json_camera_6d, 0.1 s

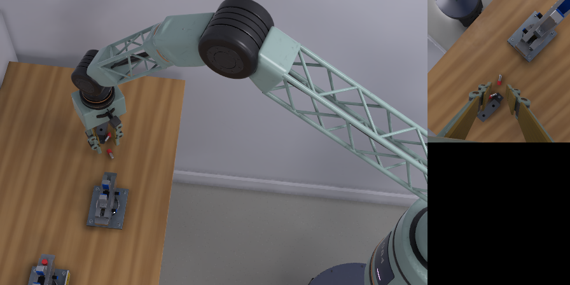R -315 -4 1821, -6 50 87, -86 42 -30, 44. Base. Camera 1645, 6 -49 -87
{"arm": {"position": [-0.315, -0.004, 1.821], "rotation": [0.512, 0.760, -0.401, -0.857, 0.420, -0.299], "gripper": 0.044}, "base": [0.000, 0.000, 0.000]}

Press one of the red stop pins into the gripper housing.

{"arm": {"position": [-0.315, -0.004, 1.821], "rotation": [0.511, 0.761, -0.399, -0.857, 0.419, -0.300], "gripper": 0.044}, "base": [0.000, 0.000, 0.000]}
